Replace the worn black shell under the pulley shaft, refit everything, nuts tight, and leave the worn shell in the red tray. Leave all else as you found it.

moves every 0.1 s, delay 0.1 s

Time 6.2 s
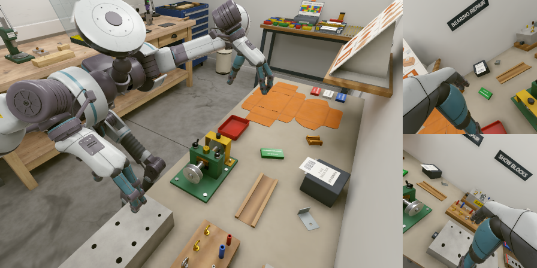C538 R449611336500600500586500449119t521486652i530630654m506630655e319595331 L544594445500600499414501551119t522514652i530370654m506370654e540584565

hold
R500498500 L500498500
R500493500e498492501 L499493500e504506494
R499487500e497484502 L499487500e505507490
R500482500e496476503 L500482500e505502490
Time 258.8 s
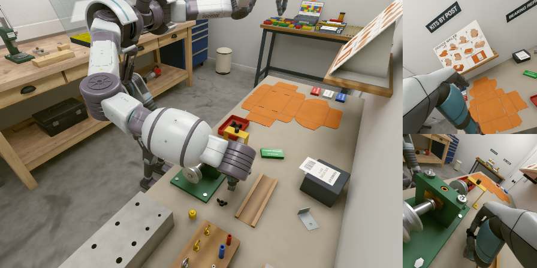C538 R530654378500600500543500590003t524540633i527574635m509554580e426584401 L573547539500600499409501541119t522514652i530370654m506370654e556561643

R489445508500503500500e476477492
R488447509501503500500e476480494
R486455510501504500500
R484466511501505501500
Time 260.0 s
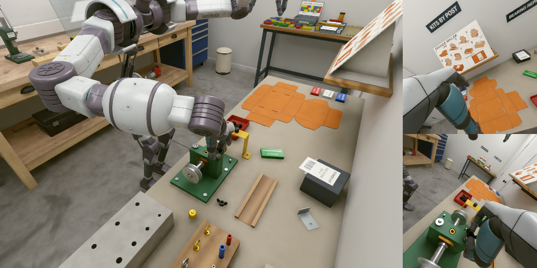C538 R515632390500600500554500584004t524540633i527574635m509556578e398573396 L573547539500600499409501541119t522514652i530370654m506370654e556561643

hold
Ri500495497
hold
hold
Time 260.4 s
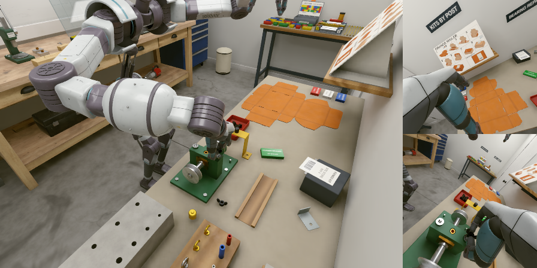C538 R515632390500600500554500584004t524540633i527574635m509556578e398573396 L572547539500600499409501541119t522514652i530370654m506370654e556561643

R501501499
hold
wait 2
R500501501
R500501502
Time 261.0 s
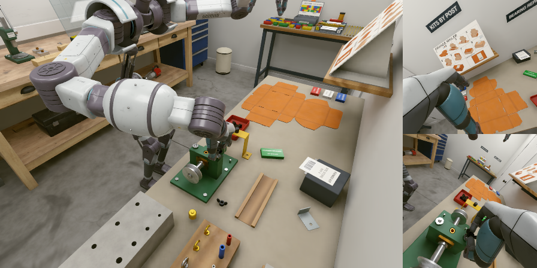C538 R515632389500600500554500584004t524540633i527573635m509556578e399573396 L572547539500600499409501541119t522514652i530370654m506370654e556561643

R500502502
R499502500
R499503500
R500504500e498497500
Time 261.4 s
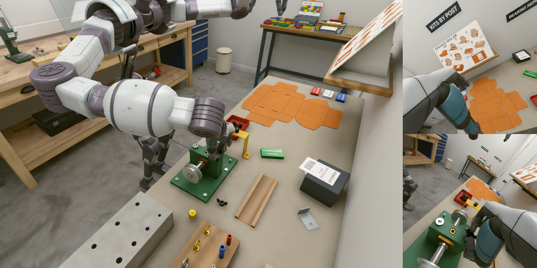C538 R515633390500600500554500584004t524540633i527573635m509556578e398573396 L572547539500600499409501541119t522514652i530370654m506370654e556561643

R500504500
R500503500
hold
R500501500
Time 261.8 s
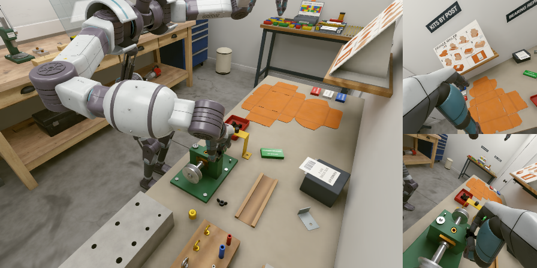C538 R515634390500600500554500584004t524540633i527573635m509556578e398573396 L572547539500600499409501541119t522514652i530370654m506370654e556561643

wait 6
Rt501502499i500498499
Rt500499500i500499500
Ri500501500
Rt500499500
Rt500499500i500501500
Rt500499500i500502500
Rt500495501i499506500m500500501
Rt501493500i499509500m500499506
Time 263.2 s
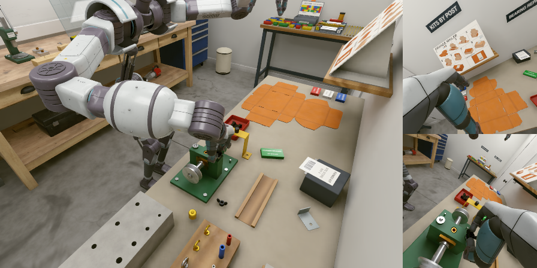C538 R515634390500600500554500584007t524538633i527575635m509556578e398573396 L572547539500600499409501541119t522514652i530370654m506370654e556561643

Rt501495500i499507500m500499507
Rm500500507
Rm500500507
Rm500500507
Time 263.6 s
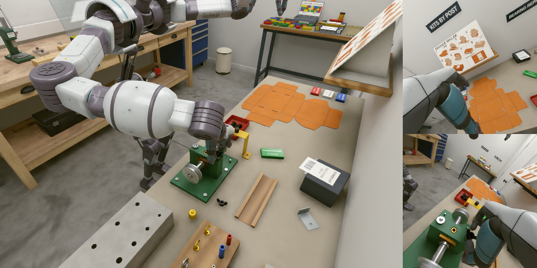C538 R515634390500600500554500584017t524532633i526583635m509555585e398573396 L572547539500600499409501541119t522514652i530370654m506370654e556561643

Rm500499506
hold
hold
R500490500
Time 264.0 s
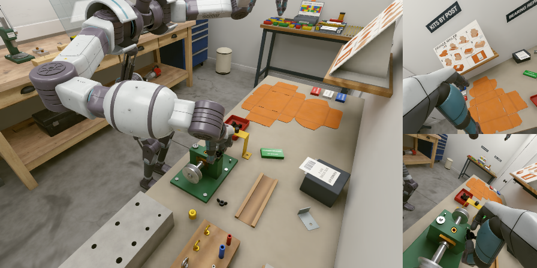C538 R515634390500600500554500584016t525532634i526584635m509554592e398573396 L572547539500600499409501541119t522514652i530370654m506370654e556561643

R500480500
R500470498
R500468494500500500500t500502500i500499501
R502474483500499500500t500502499i500498500m500500499
